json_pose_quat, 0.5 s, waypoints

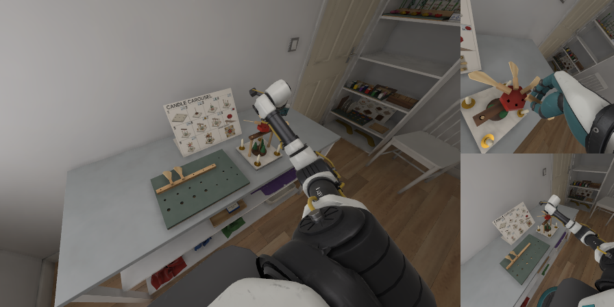R 467 -607 248, 2 -7 -100, 46 -89 7, 7, tips 15 36 124, 24 58 125, 6 57 125, -10 43 56, -22 42 51. Base. Head -36 45. Camera 71 -54 683, 56 -41 -72, -59 -81 1
{"arm": {"position": [0.467, -0.607, 0.248], "rotation": [0.034, 0.972, 0.234, 0.000], "gripper": 0.007, "thumb": [0.015, 0.036, 0.124], "index": [0.024, 0.058, 0.125], "middle": [0.006, 0.057, 0.125], "ring": [-0.010, 0.043, 0.056], "little": [-0.022, 0.042, 0.051]}, "base": [0.000, 0.000, 0.000], "head": [-0.626, 0.779]}

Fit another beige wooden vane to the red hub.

{"arm": {"position": [0.468, -0.607, 0.232], "rotation": [0.031, 0.969, 0.247, 0.003], "gripper": 0.000, "thumb": [0.016, 0.051, 0.119], "index": [0.023, 0.052, 0.123], "middle": [0.005, 0.049, 0.121], "little": [-0.021, 0.041, 0.051]}}
